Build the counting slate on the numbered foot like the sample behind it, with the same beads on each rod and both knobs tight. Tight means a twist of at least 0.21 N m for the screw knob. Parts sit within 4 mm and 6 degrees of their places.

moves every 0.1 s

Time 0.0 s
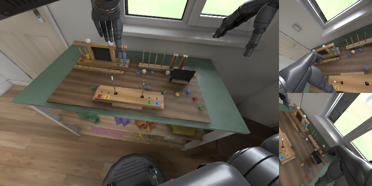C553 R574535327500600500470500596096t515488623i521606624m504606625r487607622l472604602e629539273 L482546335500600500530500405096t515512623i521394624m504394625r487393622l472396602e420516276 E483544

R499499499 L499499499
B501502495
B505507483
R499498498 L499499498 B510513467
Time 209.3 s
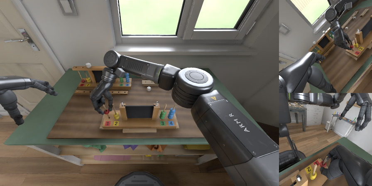C547 R463598312516593468414498450009t515529624i515562625m507545564r490543557l478541552e540552303 L418566297500600500475500403096t515512623i521394624m504394625r487393622l472396602e364551222 E500537

R501531499e498517499
R501524498e498514499
R501516499e498509499
R501507499
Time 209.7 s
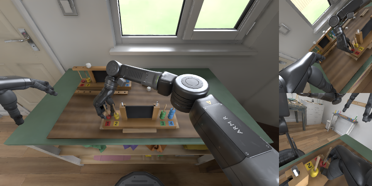C547 R463607312516593468414498450009t515529624i515562625m507545564r490543557l478541552e540558303 L418566297500600500475500403096t515512623i521394624m504394625r487393622l472396602e364551222 E500537

hold
hold
Rt500506499i501495499
Rt500502500i500498500
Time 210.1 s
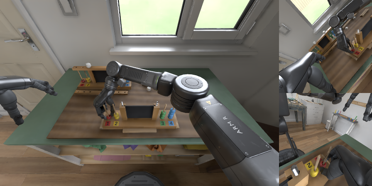C547 R463607312516593468414498450009t515529624i515563625m507545564r490543557l478541552e540558303 L418566297500600500475500403096t515512623i521394624m504394625r487393622l472396602e364551222 E500537

Rt500499500i500501500
Rt500498500
R501498499t500498500i500502500
Rt500498500i500502500
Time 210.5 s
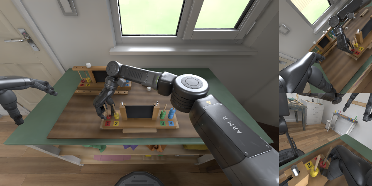C547 R463607312516593468414498450013t515527624i515565625m507545564r490543557l478541552e540558303 L418566297500600500475500403096t515512623i521394624m504394625r487393622l472396602e364551222 E500537

Rt500496500i500505500m500500502r500499501l500499501
Ri500505500m500498504r500498503l501498503
Rm499499507r500497504l500499502
Rm499499507r500499506l501498503
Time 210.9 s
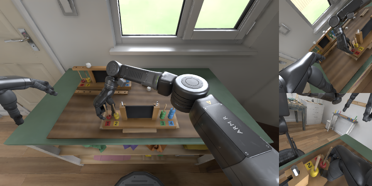C547 R463607312516593468414498450018t515524624i515570626m506543569r490540560l478540554e540558303 L418566297500600500475500403096t515512623i521394624m504394625r487393622l472396602e364551222 E500537

Rm499500506l500499505
Rm500500502
Rm500501502r500500502
R501498499r500500502
R500496500
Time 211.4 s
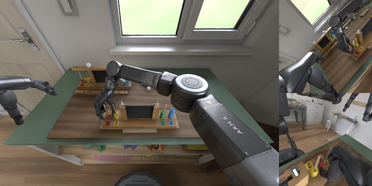C547 R463607312516593468414498450019t515523624i515570626m506543574r490540565l478539559e540558303 L418566297500600500475500403096t515512623i521394624m504394625r487393622l472396602e364551222 E500537

R497491505
R494484512501501501500
R492477521504504502500
R493474530507508503500
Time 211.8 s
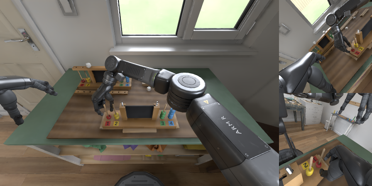C547 R460602317514594470413498451019t515523624i515570626m506544574r490540566l478539559e536555302 L418566297500600500475500403096t515512623i521394624m504394625r487393622l472396602e364551222 E500537

R499476536510511504500
R505480541513512505500e506483501
R510486543514513504500e511485502
R512490545514514504500e512488502
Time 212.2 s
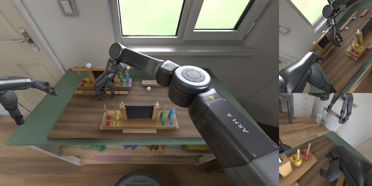C546 R461595334505598483406499465019t515523624i515570626m506544574r490540566l478539559e537549302 L418567298500600500475500403096t515512623i521394624m504394625r487393622l472396602e364551222 E500537

R514495544514514503500
R515498544515513502500
R516504543515513501500
R516509541515513501500
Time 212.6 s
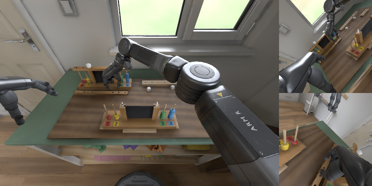C547 R466595352501600502401501483019t515523624i515570626m506544574r490540566l478539559e542548303 L418567297500600500475500403096t515512623i521394624m504394625r487393622l472396602e364551222 E500537

R514518536514513501500
R512525528513512500500
R507527516510509500500
R504523506507505500500
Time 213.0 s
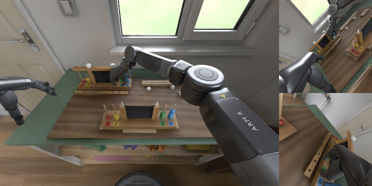C547 R470604365503598518400503500019t515523624i515570626m506544574r490540566l478539559e548551304 L418567297500600500475500403096t515512623i521394624m504394625r487393622l472396602e364551222 E500537

R501514500503502500500
hold
hold
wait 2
Rt500503500i500497500
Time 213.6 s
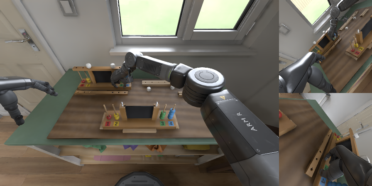C547 R470607365503598521400503502019t515523624i515570626m506544574r490540566l478539559e549553304 L418567297500600500475500403096t515512623i521394624m504394625r487393622l472396602e364551222 E500537

R501499499t500505500i500494500
hold
Rt500504500i500494500
Rt500504500i500495500
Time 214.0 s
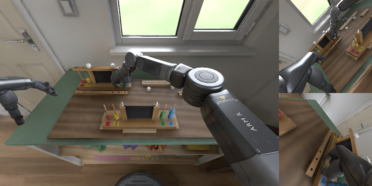C547 R470608365503598521400503502010t515529624i515564626m506544574r490540566l478539559e549553304 L418567297500600500475500403096t515512623i521394624m504394625r487393622l472396602e364551222 E500537

Rt500504500
Rt500501500i500497499
Rt501505499i501493498m500500498r500500499l501500499
Rt500501500i500499500m500499500r499500500l501500500
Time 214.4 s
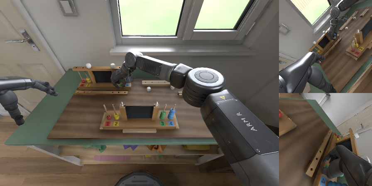C547 R470608365503598521400503502003t515533624i516558625m506544573r490540565l479539559e549553304 L418567297500600500475500403096t515512623i521394624m504394625r487393622l472396602e364551222 E500537

Rt500505499i500496499m500500499r500500499
R501500499t499499501i499504501m500500501r500500501l500500501
R501505499
R501511499m500500501
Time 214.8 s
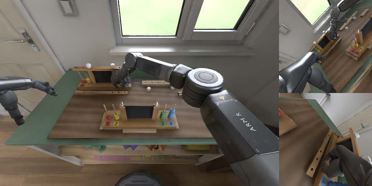C547 R470609365503598521400503502004t515533625i516560625m506544574r490540566l479539559e549553305 L418567297500600500475500403096t515512623i521394624m504394625r487393622l472396602e364552222 E500537

R501514499i500501500
R501512499
R501508499
R501506498
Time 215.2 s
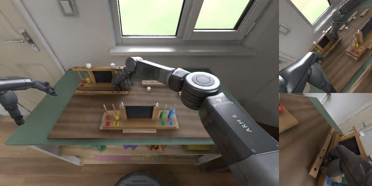C547 R470614365503598521400503502005t515532625i516560625m506544574r490540566l479539560e548557304 L418567297500600500475500403096t515512623i521394624m504394625r487393622l472396602e364551222 E500537

R501504498
R501502499
hold
hold
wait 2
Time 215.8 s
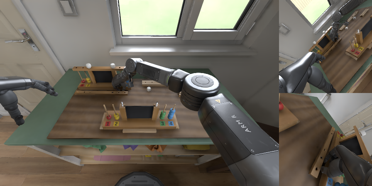C547 R470615365503598521400503502005t515532625i516560625m506544574r490540566l479539560e548557304 L418567297500600500475500403096t515512623i521394624m504394625r487393622l472396602e364551222 E500537

R501499496
R501499493
R501499489e509503501
R501498486e511504501
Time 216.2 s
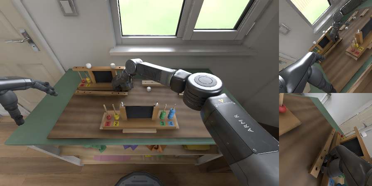C547 R470615362503598521400503502005t515532625i516560625m506544574r490540566l479539560e550557304 L418567297500600500475500403096t515512623i521394624m504394625r487393622l472396602e364551222 E500537

R501498484
R501498484
R500499484
R500499485
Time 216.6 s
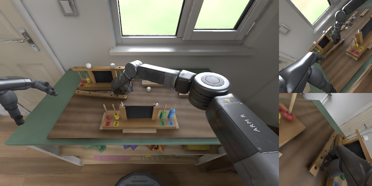C547 R470615357503598521400503502005t515532625i516560625m506544574r490540566l479539560e556557305 L418567297500600500475500403096t515512623i521394624m504394625r487393622l472396602e364552222 E500537

R501499489
hold
R501497501i499501500
R500494504i500501500
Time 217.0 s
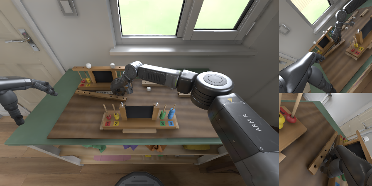C547 R470614356503598521400503502005t515532625i516560625m506544574r490540566l479539560e557557305 L418567297500600500475500403096t515512623i521394624m504394625r487393622l472396602e364551222 E500537

R500486503
R501479500
R502482499
hold
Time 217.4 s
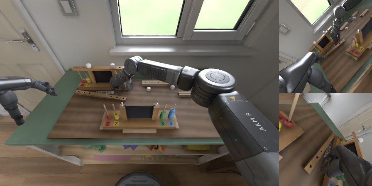C547 R470609356503598521400503502005t515532625i516561625m506544574r490540566l479539560e557554305 L418567297500600500475500403096t515512623i521394624m504394625r487393622l472396602e364551222 E500537

R501498499
hold
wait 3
Li499500500m500507500r500502500
Li497500500m500533494r500520501l501508504
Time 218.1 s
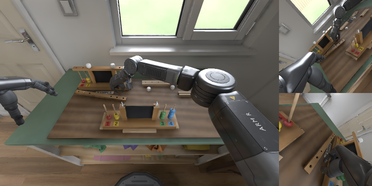C547 R470609356503598521400503502005t515532625i516561625m506544574r490540566l479539560e557554305 L418567297500600500475500403096t515512623i521394624m504395625r487394622l472396602e364551222 E500537

Li495500500m501556473r501552487l503537506
Li495500500m502552457r502563457l507561486
Lm502529460r502543447l506555457
Lr502515460l505528453
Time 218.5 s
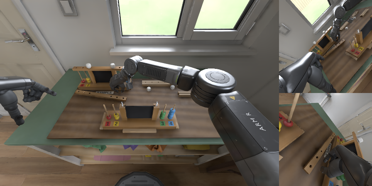C547 R470609356503598521400503502005t515532625i516561625m506544574r490540566l479539560e557554305 L418567297500600500475500403073t515512623i516395624m506455586r489459584l478457590e364551222 E500537

Lm501502491r501502486
Lm500501494r500500498
Lm500500496r500500498l500499497
Lr500500498
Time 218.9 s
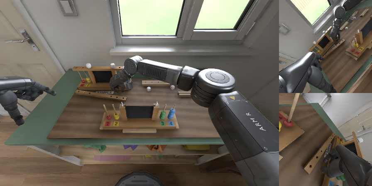C547 R470609356503598521400503502005t515532625i516561625m506544574r490540566l479539560e557554305 L418567297500600500475500403072t515512623i515395624m506457576r490460570l479461561e364551222 E500537

Lr500500498
Lr500500498
hold
Li500502501
R503493498500501500500 L503501504t500494502i500512502
R506484497500503500500e506486500 L506505513t500489502i500517502
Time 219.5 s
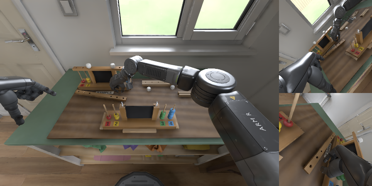C547 R470608356503598520400503502005t515532625i516561625m506544574r490540566l479539560e557554305 L418567298500600500475500403070t515511623i515398625m506456575r490460566l478461560e364551222 E500537

R515475492499507501500e519477499 L511510525500499500500t500489501
R528472486498511501500 L515515535t500489500i500510500
R540473480498514501500 L518519542500499500500t500491499i500510499
R546474477498515501500 L519521547501498500500t500490500i500510500
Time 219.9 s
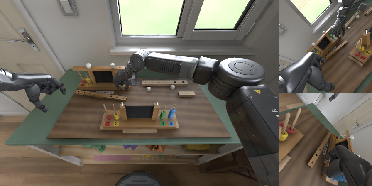C547 R480598351505598519401502515005t515532625i516561625m506544574r490540566l479539560e570544303 L423573311500600499476500403046t515497625i515416626m506456575r490460566l478461560e365550235 E500537

R548477475497516501500e548472484 L519523548t500488500i500511500
R550478474497517501500e547473480 L519525549501498500500t500488500i500505500
R551479474497517501500e547476476 L519526548t500490500i500505500
R552480474497516501500e546481473 L519527548501498501500t500502500
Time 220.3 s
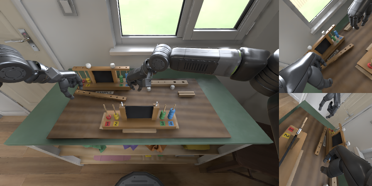C547 R499590341507599514407501537005t515532625i516561625m506544574r490540566l479539560e590533295 L430583330501600499478499402028t515484624i515425626m506456575r490460566l478461560e369551253 E500537

R551481474497516501500 L518528547501498501500t500493499i501513498m500500498r500500498l501500499
R551482474497516501500 L517531545501498500500t500499500i500502500m500500499r500500499l501500500
R552483474497516501500 L515534540t500495500m500500501
R552484474497516501500e543496461 L513537534501498500500t500494499i500502499m500500501
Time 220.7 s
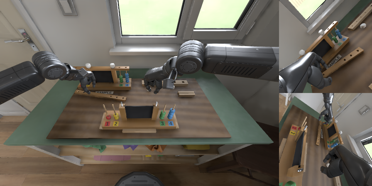C547 R519583331507599509417501556005t515532625i516561625m506544574r490540566l479539560e608529282 L436595348500600499480499402023t515481624i516430625m506456574r490460565l479461559e377555267 E500537

R552484474498516502500e539497458 L509534524t500498500i500498500r500500501
R552484474498516502500e537502456 L505529512
R552484473498517501500 L501519503i499496501
R552484473498516501500 L500508499
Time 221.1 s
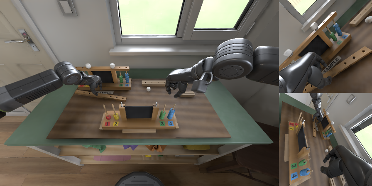C547 R539577321506600506432500573005t515532625i516561625m506544574r490540566l479539560e623530265 L438608355500600500481500402022t515479624i516428625m506456574r490460566l479461560e380560272 E500537

R552485474498516502500
R553485474498516502500
R553486474498516502500
R553486474498516502500 L500499500
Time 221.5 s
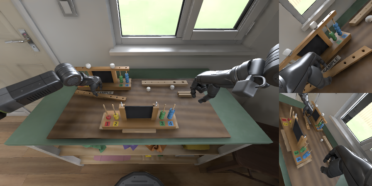C547 R559572311503600503450499586005t515532625i516561625m506544574r490540566l479539560e634539245 L438608355500600500481500402022t515479624i515428626m506456574r490460566l479461560e380560272 E500537

R551487475498516502500
R548487476498515501500
R540489479498513501500
R532491483499510501500
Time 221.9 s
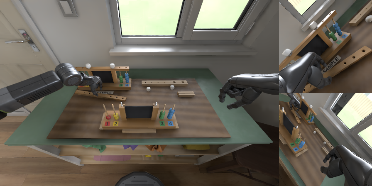C546 R578568302500600501468499595005t515532625i516561625m506544574r490540566l479539560e638550228 L438608355500600500481500402022t515479624i515428626m506456574r490460566l479461560e380560273 E500537

R520494490
R510496495500502500500
hold
hold
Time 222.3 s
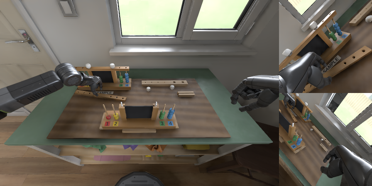C546 R583566299499600501473499596005t515532625i516561625m506544574r490540566l479539560e639553224 L438608355500600500481500402022t515479624i515428626m506456574r490460566l479461560e380560273 E500537

hold
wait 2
R498499500 L499499499
L498499499
hold
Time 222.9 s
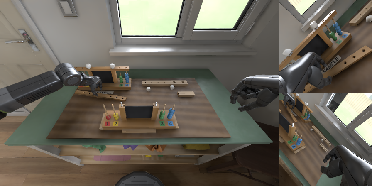C546 R583566299500600500473500596005t515532625i516561625m506544574r490540566l479539560e638553225 L438608355500600500481500402022t515479624i515428626m506456574r490460566l479461560e380560273 E500537

hold
hold
L500507500
L500514500
L500517499
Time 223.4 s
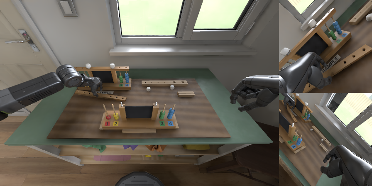C546 R583566299500600500473499596005t515532625i516561625m506544574r490540566l479539560e638553225 L438610356500600500481500402022t515479624i515428626m506456574r490460566l479461560e380561273 E500537

L500512499
L500508499
L499504499
hold
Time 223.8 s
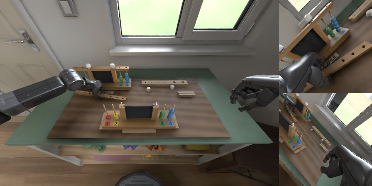C546 R583566299500600500473499596005t515532625i516561625m506544574r490540566l479539560e639553225 L438615355500600500481500402022t515479624i515428626m506456574r490460566l479461560e381563273 E500537

hold
L500499499
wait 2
Lt500494500i500506500
hold
Li500506500
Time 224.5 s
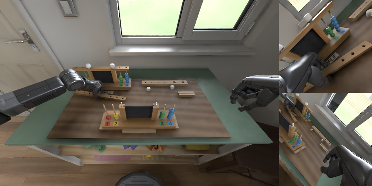C546 R583566299500600500473499596005t515532625i516561625m506544574r490540566l479539560e639553225 L438615355500600500482500402016t515475624i515432626m506456574r490460566l479461560e380563272 E500537

Lt500496500i500506500
Lt500496500i501506500
Lt499500500i500502500
Lt500493498i501508497m500500499r500500499l500500499
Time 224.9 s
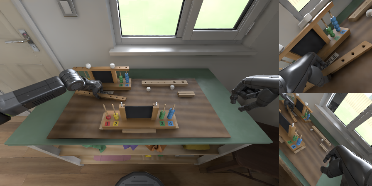C546 R583566299500600500473499596005t515532625i516561625m506544574r490540566l479539560e639553225 L438615355500600500482500402013t515473625i515435626m506456574r490460566l479461560e380563273 E500537

Lt501485496i502515495m500500497r500500497l500500497
Lt502479494i503520493
Lt502480494m500500497r500500497
L500494499t502479493i503519493m500500497r500500497l501500498
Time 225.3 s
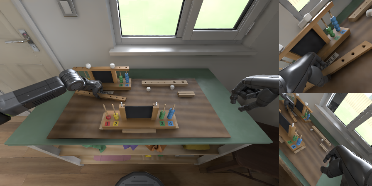C546 R583566299500600500473499596005t515532625i516561625m506544574r490540566l479539560e639553225 L438615355500600500482500402011t515472624i515437625m506456571r490460563l479461557e380563272 E500537

L500485499m500500497r500500497l501499498
L503473497500499500500m500500497r500500497l501499498
L510464492500498500500t502480494m500500497r500500497l500500498
L520459485500497500500
